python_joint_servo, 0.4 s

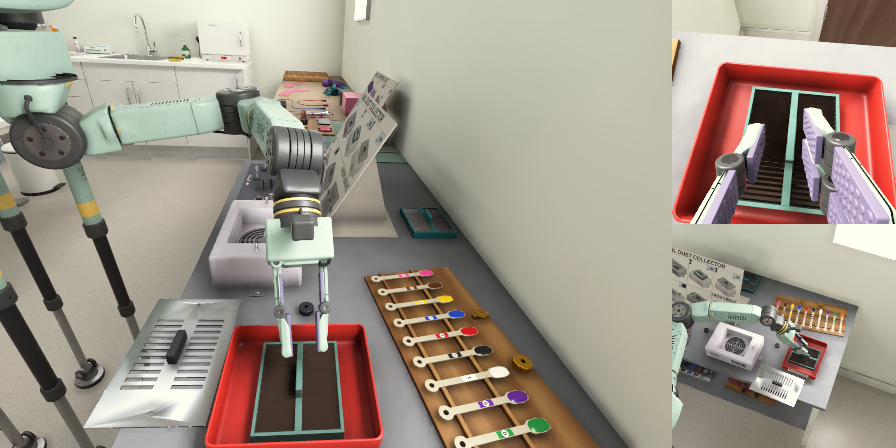R joints -31 96 88 96 75 50 13, 779 -313 84, 18 -65 -74, -96 -26 0, 30. Torso joints 594. Base. Camera 830 -598 415, -6 86 -50, 99 10 5
arm.servo_j([-0.549, 1.676, 1.529, 1.674, 1.310, 0.879, 0.227])
arm.gripper.move(0.030)
torso.move(0.594)
base.move(0.000, 0.000, 0.000)

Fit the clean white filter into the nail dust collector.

arm.servo_j([-0.682, 1.889, 1.567, 1.924, 1.705, 0.846, -0.685])
torso.move(0.597)
